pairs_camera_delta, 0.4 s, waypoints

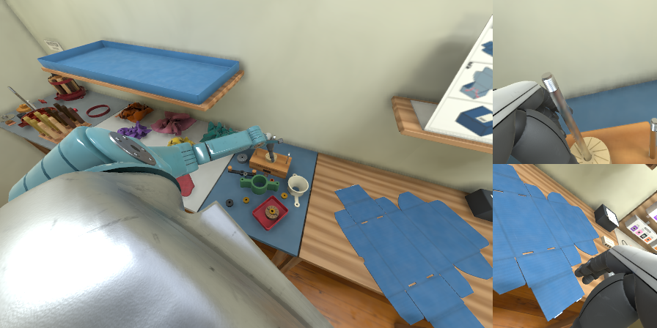R 531 445 337, 0 64 77, 73 -52 44, 96, tips 15 -12 123, 21 106 124, 4 106 125. L 127 -66 812, 39 60 70, -5 77 -64, 71, tips 15 12 123, 16 -104 124, 6 -43 79. Base. Head 47 50. Camera 699, 0 -64 -77

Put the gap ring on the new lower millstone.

L: position x=-6 y=-7 z=-11 grip=+1 thumb thumb_x=+0 thumb_y=+0 thumb_z=+0 index index_x=+0 index_y=-2 index_z=+0 middle middle_x=+0 middle_y=+0 middle_z=-4 | base forward=+0 left=+0 turn_left=+0.0 | head pan=-0.1 tilt=+0.0
